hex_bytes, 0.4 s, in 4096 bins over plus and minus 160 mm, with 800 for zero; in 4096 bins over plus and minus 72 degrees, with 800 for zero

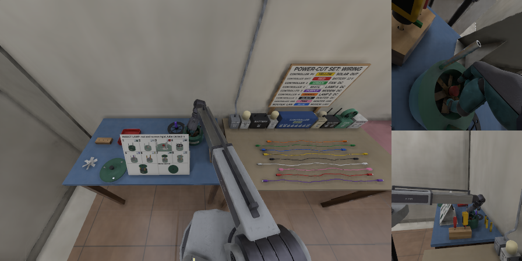R -20 807 662, -12 98 15, -33 11 -94, 20, tips 15 20 122, 15 75 123, 7 35 84, -8 30 74, -18 31 66. Base. Camera 893, 0 77 64, 100 0 0

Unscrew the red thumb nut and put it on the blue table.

7F87FB7F68D8883C9ACA580080080080080080080A80A80F8028088197FD80A810800800800
